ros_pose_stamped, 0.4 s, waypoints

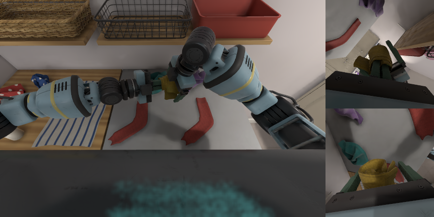R 483 -40 202, 22 25 -94, -91 -29 -29, 101. L 481 -19 226, 34 -92 -17, 45 0 89, 3. Base. Head 0 56. Camera 127 0 575, 56 0 -83, 0 -100 0
right_pose: {position: {x: 0.4827, y: -0.0398, z: 0.2018}, orientation: {x: -0.802, y: 0.573, z: -0.017, w: 0.170}}
right_gripper: {position: 0.1012}
left_pose: {position: {x: 0.4807, y: -0.0188, z: 0.2263}, orientation: {x: 0.706, y: 0.297, z: -0.026, w: 0.643}}
left_gripper: {position: 0.0034}
base: {forward: 0.0000, left: 0.0000, turn_left: 0.000}
head: {pan: -0.002, tilt: 0.975}

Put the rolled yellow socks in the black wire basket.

right_pose: {position: {x: 0.4837, y: -0.0390, z: 0.2017}, orientation: {x: -0.802, y: 0.573, z: -0.017, w: 0.170}}
right_gripper: {position: 0.0763}
left_pose: {position: {x: 0.4809, y: -0.0190, z: 0.2263}, orientation: {x: 0.706, y: 0.296, z: -0.026, w: 0.643}}
left_gripper: {position: 0.0000}
head: {pan: -0.003, tilt: 0.972}
